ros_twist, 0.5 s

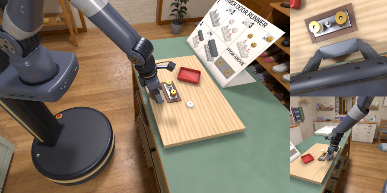R 587 -33 48, 30 12 -95, 33 -94 -1, 89. Base. Camera 579 -497 567, -6 64 -77, 99 11 2

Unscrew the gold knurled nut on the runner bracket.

twist: {linear: {x: 0.000, y: -0.001, z: 0.009}, angular: {x: 0.00, y: 0.00, z: 0.00}}
gripper: {position: 0.103}
cmd_vel: {linear: {x: 0.000, y: 0.000}, angular: {z: 0.000}}
